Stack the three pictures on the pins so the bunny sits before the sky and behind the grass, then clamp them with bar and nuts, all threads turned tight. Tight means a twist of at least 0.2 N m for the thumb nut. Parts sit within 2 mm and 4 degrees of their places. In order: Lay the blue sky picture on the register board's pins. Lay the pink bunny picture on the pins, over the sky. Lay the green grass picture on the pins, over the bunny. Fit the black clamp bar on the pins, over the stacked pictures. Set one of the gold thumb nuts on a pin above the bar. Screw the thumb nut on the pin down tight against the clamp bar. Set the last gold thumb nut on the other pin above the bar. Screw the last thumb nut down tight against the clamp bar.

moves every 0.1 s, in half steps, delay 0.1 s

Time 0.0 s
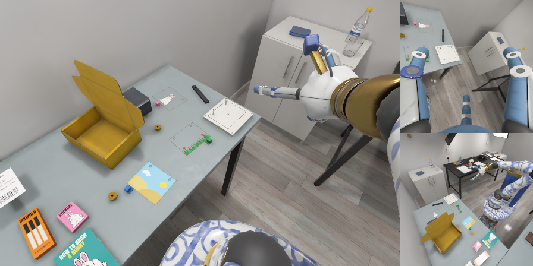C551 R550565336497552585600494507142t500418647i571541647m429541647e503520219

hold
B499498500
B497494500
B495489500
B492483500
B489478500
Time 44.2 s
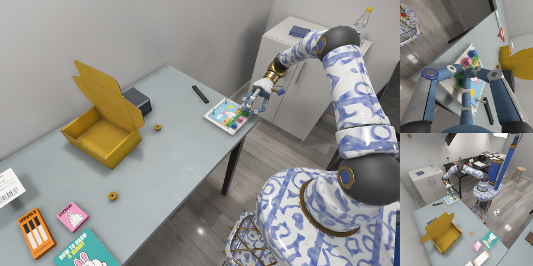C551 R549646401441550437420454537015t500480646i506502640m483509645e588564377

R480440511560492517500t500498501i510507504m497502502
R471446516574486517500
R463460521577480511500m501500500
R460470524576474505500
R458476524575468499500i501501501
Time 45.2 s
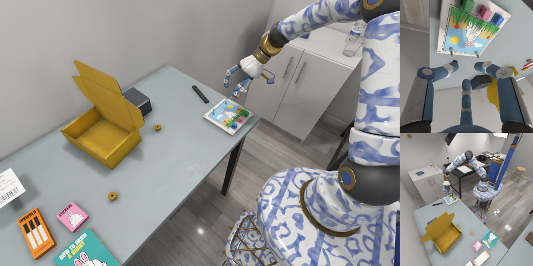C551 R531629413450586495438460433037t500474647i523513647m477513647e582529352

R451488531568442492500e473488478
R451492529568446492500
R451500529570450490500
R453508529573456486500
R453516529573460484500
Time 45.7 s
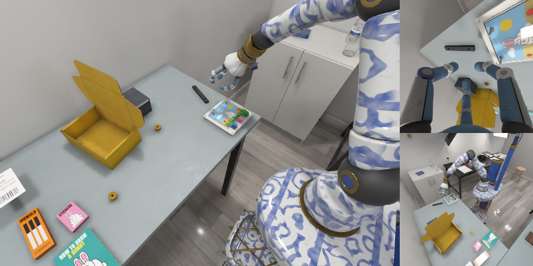C551 R518626422452584526481519404037t500474647i523513647m477513647e577526347

R453522528572466478500
R455528528571472472500e514542553
R457542528568478466500e486554557
R464552527558484466500e458560550
R473556520535492479500e459556543
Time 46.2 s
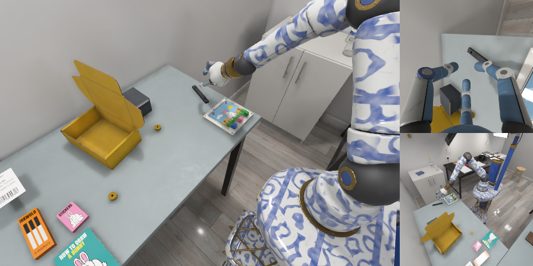C551 R506632431457566561521574436037t500474647i523513647m477513647e578534357

R484550514
R494538511
R497524508
hold
hold
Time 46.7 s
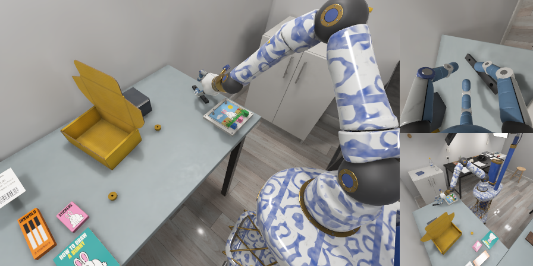C551 R501643435460559570530580449037t500474647i523513647m477513647e572544365

R500500500500500500500
hold
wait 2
R499516504
R497534508502500502500
R497538510
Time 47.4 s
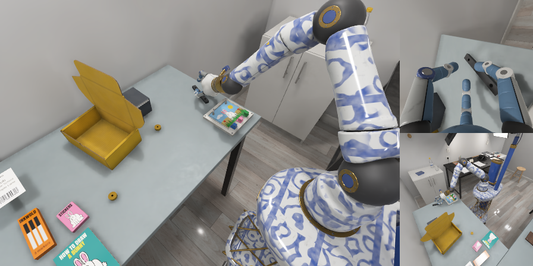C551 R501645435460559570530580449037t500474647i523513647m477513647e572546366

R497534506t500503500i497498500m502499500
R497526504t500509500i492496500m507496500
R499518504t500502499i498499499m502499499
R500508502t500505498i493496497m507496497
R500504500t500504500i496498500m503498500
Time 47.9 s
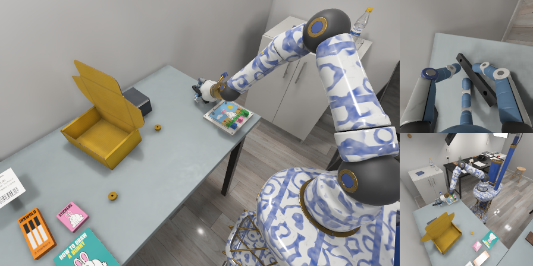C551 R500653437460559570529581449026t500480647i518511647m481511647e572553370

Rt500503501i497498501
R500504500t500503501i503501501m499501501
Rt500500499i499499499m501500499
R500502500t500503498i494497497m506497497
Rt500508496i488493495m511494495
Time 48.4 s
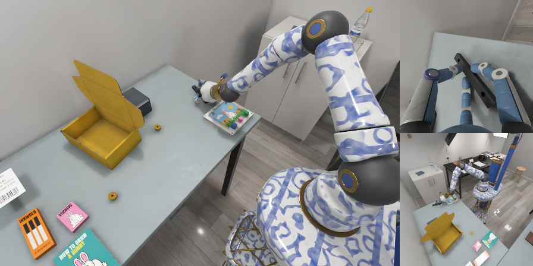C551 R500654437459558570529581449021t500483646i517509646m483510646e572554371

Ri488494495m511494495
Rm510495496
R500496500i490497496m510497496
R500482500
R500468500
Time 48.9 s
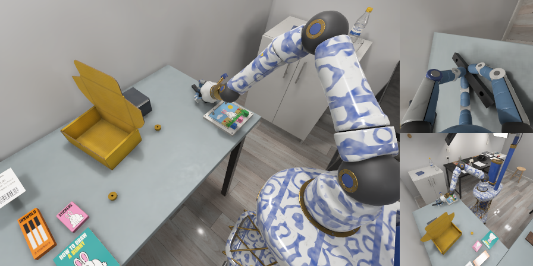C551 R500654437459559570529581449011t500491643i514504645m484505645e572554371

R500462498
R500462500
R500470500
R500482500
R500490500
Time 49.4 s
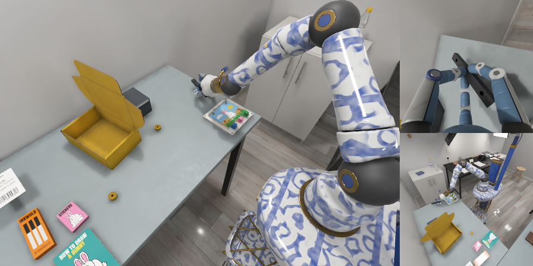C551 R500645437459559570529581449010t500491642i514504645m485505645e572547367

hold
hold
hold
hold
R505482495500506500500
R510464485498516500500
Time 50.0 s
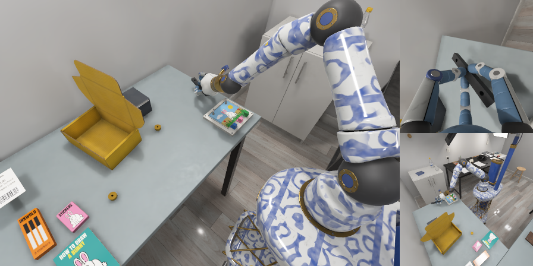C551 R501644437460559570529581449010t500491642i514504645m485505645e572546366

R521466467498538500500
R532478450498560502500e442466453
R534486444498572500500e437480460
R536488449498576500500e440496471
R534490450498576500500e444508482
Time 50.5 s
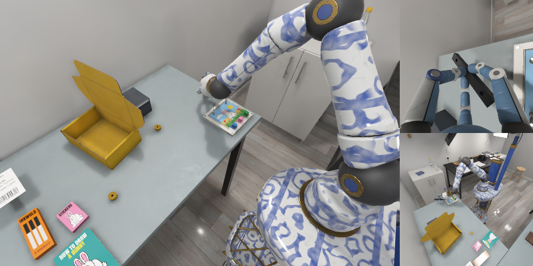C551 R508637427494559580502580441010t500491642i514504645m485505645e562538356

R532492450498576500500e451518489
R534492448498574502500e458522496
R536492447498572502500
R533502452498558500500
R524516463498540500500
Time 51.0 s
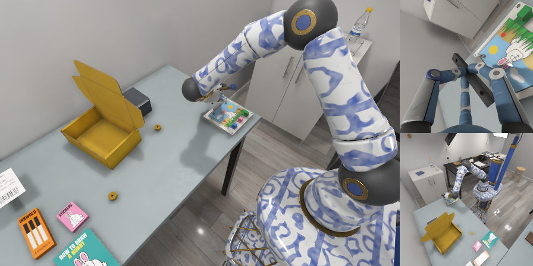C551 R519635413542561567463579451010t500491642i514504645m485505645e550541353

R515520480500520500500
R505518493
R502510498
hold
hold
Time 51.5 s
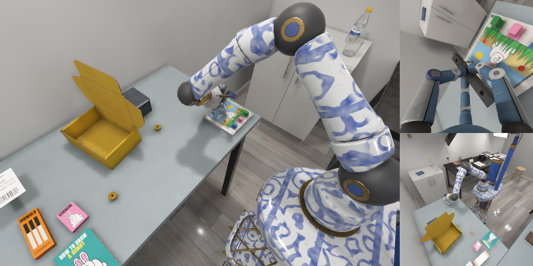C551 R522639409550561561457579456010t500491642i514504645m485505645e547545354

hold
hold
R496510499500504500500
R494520499500508498500
R494522499
R496520499500502500500
